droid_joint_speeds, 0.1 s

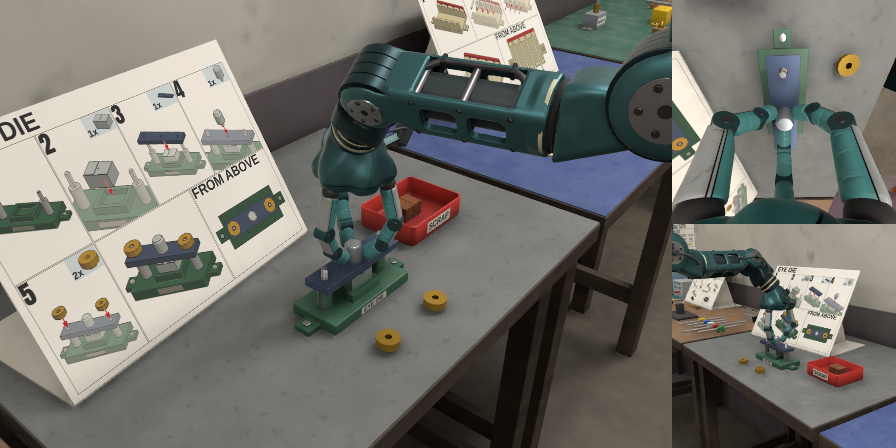R joints -25 8 81 -30 -61 -129, 455 124 77, 0 0 -100, -96 29 0, 21, tips 0 -18 152, 17 10 152, -17 10 152. Torso joints 828. Base. Camera -129 558 549, 70 -49 -52, -57 -82 0

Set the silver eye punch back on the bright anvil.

[0.00, -0.04, 0.17, 0.06, -0.09, -0.12, 0.74, 0.000, -0.052, 0.000, 0.049, 0.027, 0.000, -0.043, 0.027, 0.000, 0.000, 0.000, 0.000, 0.00]
